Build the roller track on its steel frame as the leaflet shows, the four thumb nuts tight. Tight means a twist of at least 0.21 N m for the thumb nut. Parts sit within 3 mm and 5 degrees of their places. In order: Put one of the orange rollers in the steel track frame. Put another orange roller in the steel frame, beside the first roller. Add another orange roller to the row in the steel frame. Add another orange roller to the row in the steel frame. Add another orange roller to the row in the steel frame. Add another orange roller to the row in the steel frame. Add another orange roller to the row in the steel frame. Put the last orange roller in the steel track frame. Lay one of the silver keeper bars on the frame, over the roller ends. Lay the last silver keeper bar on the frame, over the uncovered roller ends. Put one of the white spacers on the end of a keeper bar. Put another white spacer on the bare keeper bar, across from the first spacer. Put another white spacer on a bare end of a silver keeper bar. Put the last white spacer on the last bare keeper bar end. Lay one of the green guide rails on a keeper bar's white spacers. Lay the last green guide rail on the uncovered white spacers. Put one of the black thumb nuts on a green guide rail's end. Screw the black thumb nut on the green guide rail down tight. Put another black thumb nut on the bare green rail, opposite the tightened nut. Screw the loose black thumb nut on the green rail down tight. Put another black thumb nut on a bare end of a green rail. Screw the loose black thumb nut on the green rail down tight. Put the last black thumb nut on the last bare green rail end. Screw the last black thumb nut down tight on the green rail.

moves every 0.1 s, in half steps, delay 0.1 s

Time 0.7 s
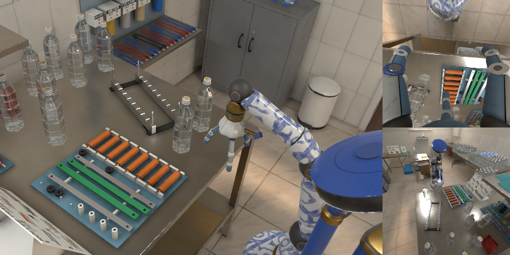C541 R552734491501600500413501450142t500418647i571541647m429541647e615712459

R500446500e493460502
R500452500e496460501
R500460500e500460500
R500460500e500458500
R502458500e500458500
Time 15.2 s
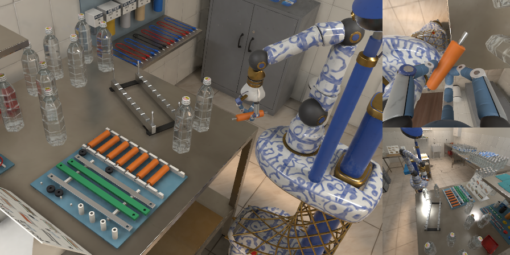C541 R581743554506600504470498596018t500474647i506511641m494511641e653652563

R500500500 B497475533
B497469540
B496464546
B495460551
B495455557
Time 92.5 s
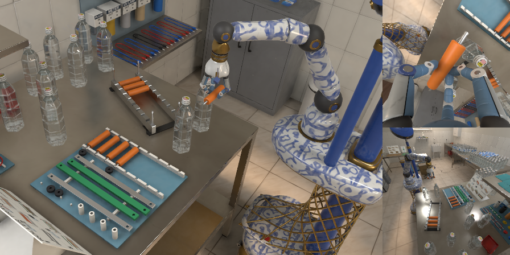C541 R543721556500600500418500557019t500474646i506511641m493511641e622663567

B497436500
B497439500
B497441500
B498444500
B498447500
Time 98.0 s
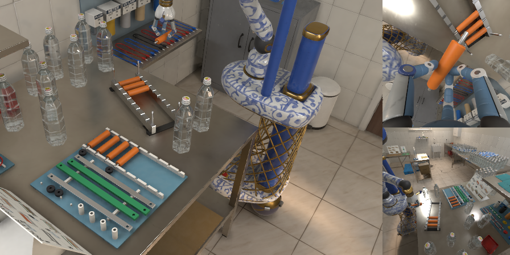C541 R489726660500600501419499559019t500474646i506511641m493511641e570665675

R457586442506516508500
R454594439508518508500
R456596439510520509500
R459596442510520511500
R460602445507520512500
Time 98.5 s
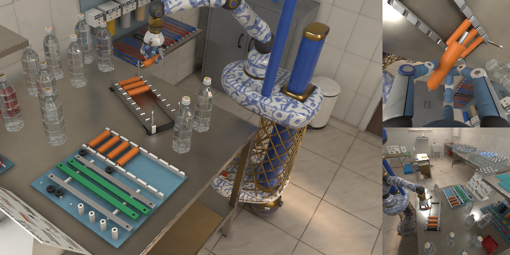C541 R477750645495599510430490571019t500474646i506511641m493511641e559675665

R461604449507520512500
R468602457506518510500
R476594465504514509500
R485574480502508507500
R492550490501504504500
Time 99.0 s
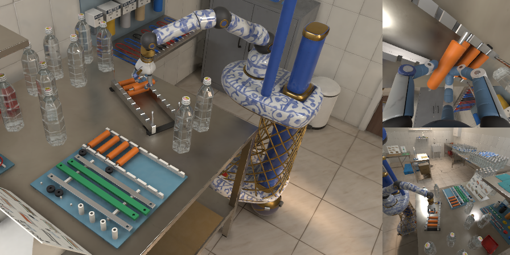C541 R469776634490598517443480580019t500474646i506511641m493511641e549692653

R497524497
hold
R500498500500500502500
hold
hold
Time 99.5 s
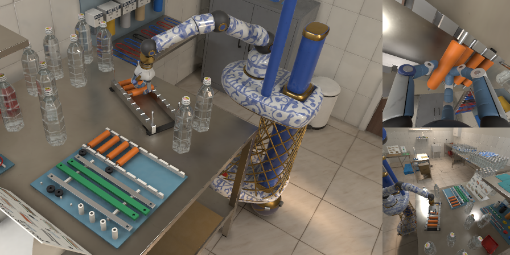C541 R468781633488598517444479580019t500474646i506511641m493511641e548696651

R502510500
R500522500500502502500
R500526498
R500522498
R502520500
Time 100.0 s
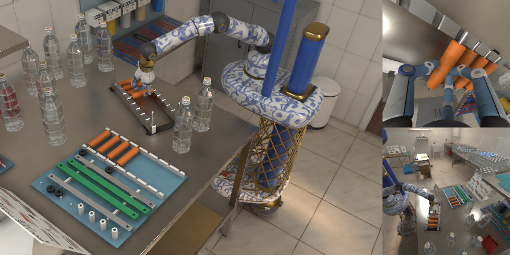C541 R468785633488598517445479581019t500474646i506511641m493511641e548697650

R500516500
R500508500
R500502500
hold
hold
R500500500t500521491i490491493m510490493
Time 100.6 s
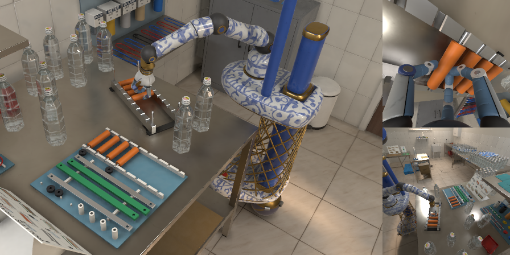C541 R468788633488598517445479581019t500474646i506511641m493511641e547698650

Rt500512495i501497499m500497499
Rt500499500i513504505m487504505
Rt500495501i518506506m482506506
Rt500495501i519506505m481506505
R500496502t500496501i514501503m486503503
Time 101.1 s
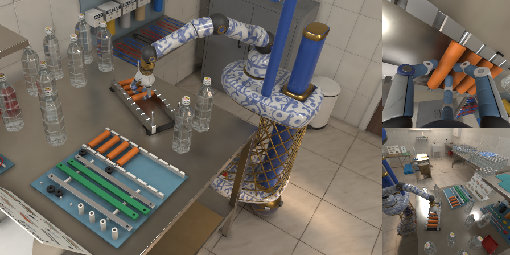C541 R468788633488598517445479581036t500471646i519516645m481516646e547698650

R501480502t500498500m490500501
R501460502t500500499i506500501m493500501
R503432503500498498500t500501500i500499500m498499500
R505408505499494498500i497499499m503499500
R513392516497492495500
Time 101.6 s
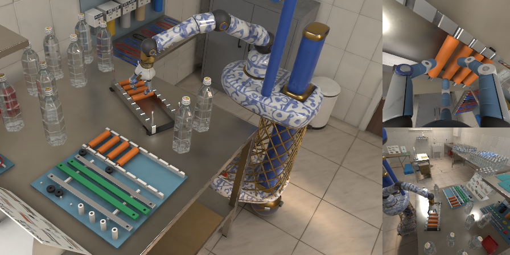C541 R468777633488598517444479580049t500469646i529516647m470516647e549695651

R522384526496490493500
R532388537496488493500
R540396545496486493500
R551406558496486493500
R559420567496488493500
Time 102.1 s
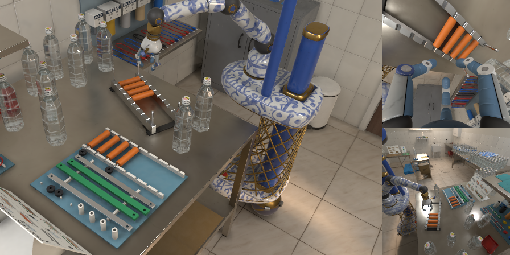C541 R476748642491599512435485574045t500470647i527515647m473515647e557679660

R567432577496488493500
R572446580496488493500
R574460583496490493500
R569472577498492493500
R553486559499494496500
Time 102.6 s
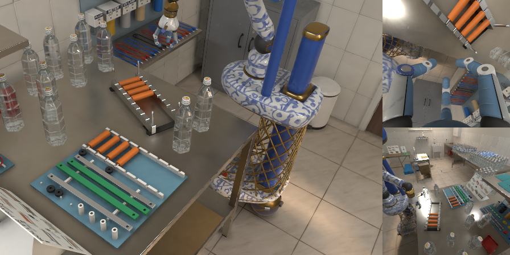C541 R494733662494600506427492568045t500470647i527515647m473515647e576661674

R535494540499496496500
R517500521
hold
hold
hold
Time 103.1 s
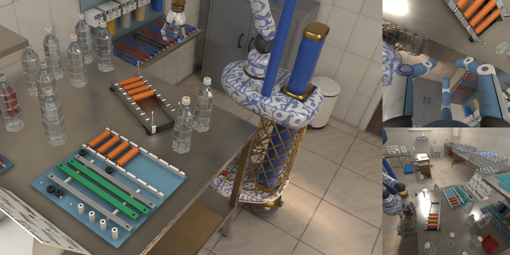C541 R501732669496600505425494566045t500470647i527515647m473515647e583657679

B498500500
B492499500
R502498499 B482499500
B472499500
B464498500
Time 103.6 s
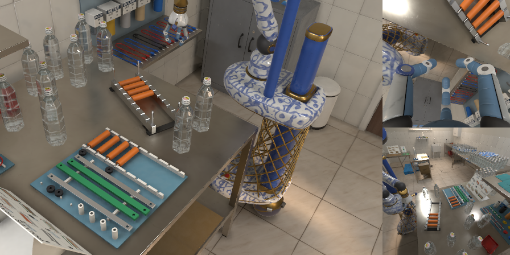C541 R505732667496600505425494566045t500470647i527515647m473515647e587657677

B456497500
B448497500
B442496500
B437496501
B432496500
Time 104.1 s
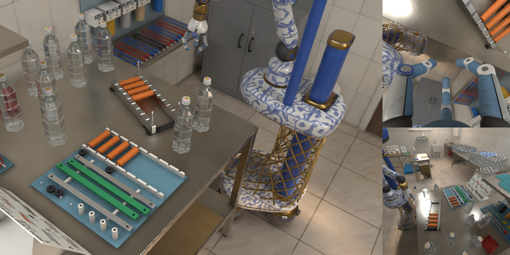C541 R531732651496600505425494566045t500470647i527515647m473515647e614657660

B431496500
B429496500
B430496501
B433496501
B436496500
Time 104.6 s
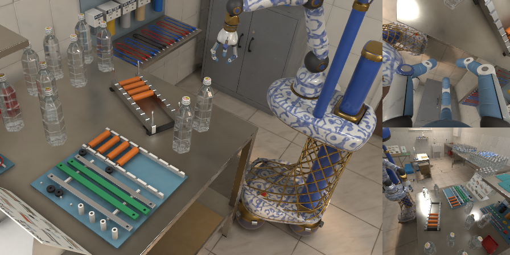C541 R563732631496600505425494565045t500470647i527515647m473515647e645657640

B440496500
B447496500
B454497500
B460498500
B469498500
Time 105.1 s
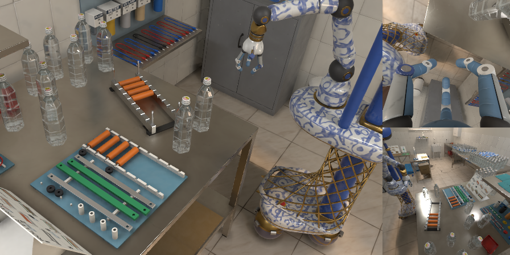C541 R587732616496600505425494565045t500470647i527515647m473515647e669657626

B479499500
B489499500
B496501500
B500503500
B501507500
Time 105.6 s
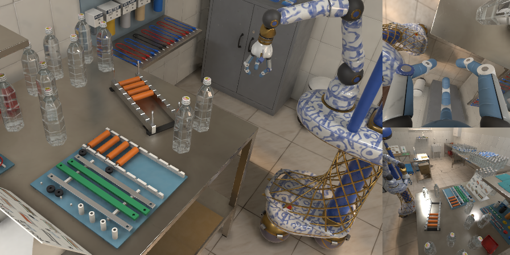C541 R591732613496600505425494566045t500470647i527515647m473515647e674657623

B501511500
B501515500
B502518501
B502522501
B501525500
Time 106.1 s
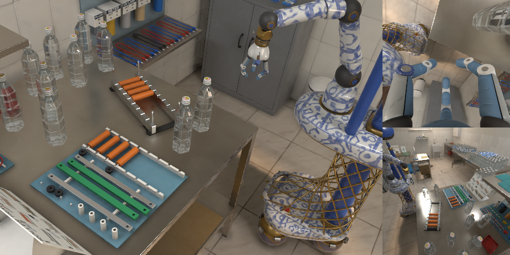C541 R586732606496600505425494565045t500470647i527515647m473515647e668657616

B501529500
B502532500
B502535500
B502537500
B502540501
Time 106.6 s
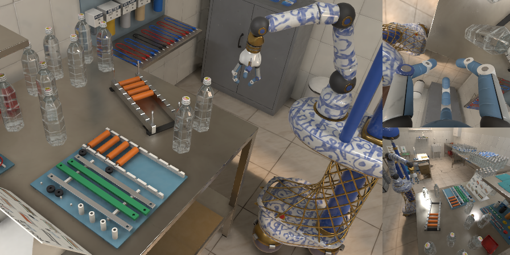C541 R576732594496600505425494565045t500470647i527515647m473515647e660657605

B503543501
B503545500
B503546500
B502549501
B502551501
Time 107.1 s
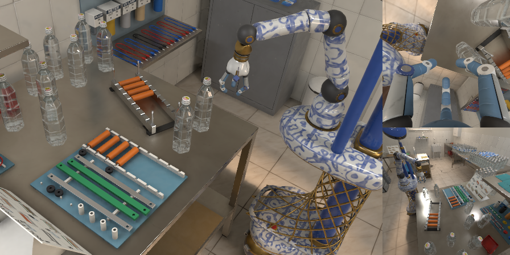C541 R560732573496600505424494565045t500470647i527515647m473515647e642657583

B503551500
B503552500
B503553501
B503552501
B503552500
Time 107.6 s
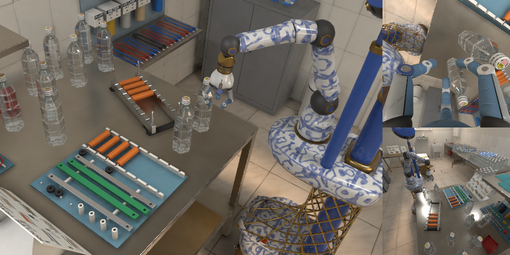C541 R543732550496600505424494565045t500470647i527515647m473515647e625657561

B503553500
B503553501
B503552501
B503550500
B502549500
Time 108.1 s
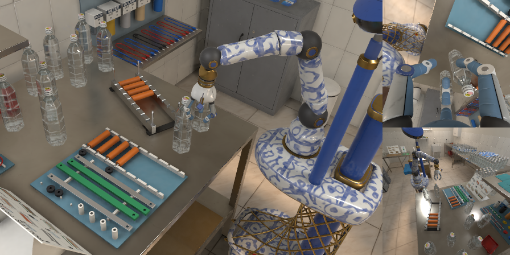C541 R526732528496600505424494565045t500470647i527515647m473515647e608657539

B502548501
B503546501
B503543500
B502542500
B502539500
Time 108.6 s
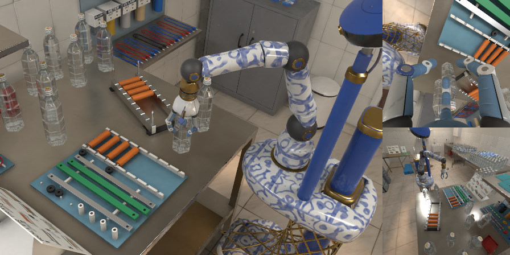C541 R512732511496600505424494565045t500470647i527515647m473515647e596657523

B502537500
B502534501
B502530501
B501527500
B501523500
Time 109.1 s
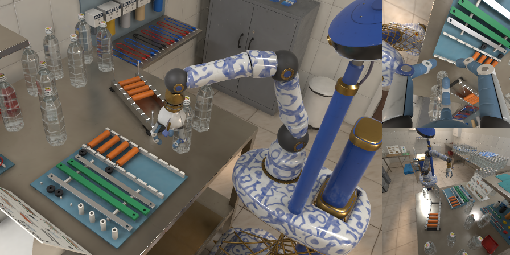C541 R501732496496600505424494565045t500470647i527515647m473515647e584657507

B501520500
B501516500
B501513500
B501509500
B500505500
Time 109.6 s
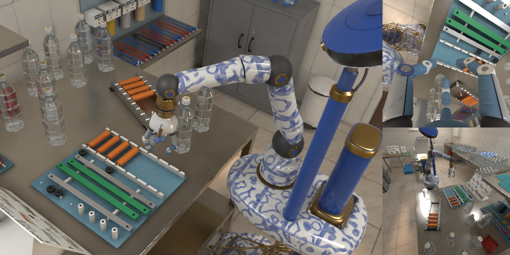C541 R495732488496600505424494565045t500470647i527515647m473515647e578657499

hold
hold
hold
hold
hold
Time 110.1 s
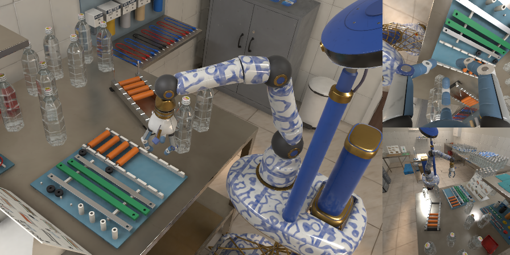C541 R495732488496600505424494565045t500470647i527515647m473515647e578657498

R490512516
R475526535
R457546557498498500500
R444562574498496500500
R438572583498494500500
